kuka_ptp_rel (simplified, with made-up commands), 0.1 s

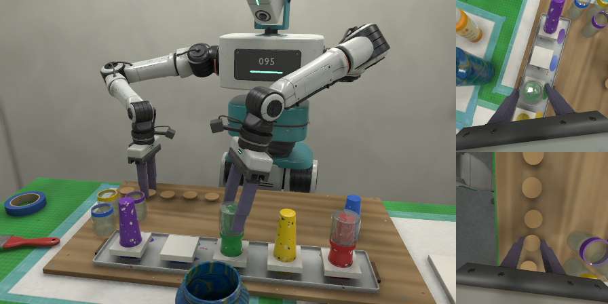R joints 47 77 -67 124 -108 79 -43, 335 -336 36, 0 1 -100, 100 0 0, 45. L joints 107 5 -125 64 -54 55 -14, 587 -3 145, 13 -22 -97, -86 -50 0, 71. Torso joints 347. Base. Camera 1232 147 562, -90 -22 -37, -24 97 0

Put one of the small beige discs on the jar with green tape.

R: PTP_REL {A1 0.01, A2 -0.05, A3 0.00, A4 -0.03, A5 0.00, A6 0.03, A7 0.01}
R: GRIP(42.3)
L: PTP_REL {A1 -0.04, A2 0.00, A3 0.01, A4 -0.06, A5 0.01, A6 0.01, A7 -0.05}
L: GRIP(72.1)
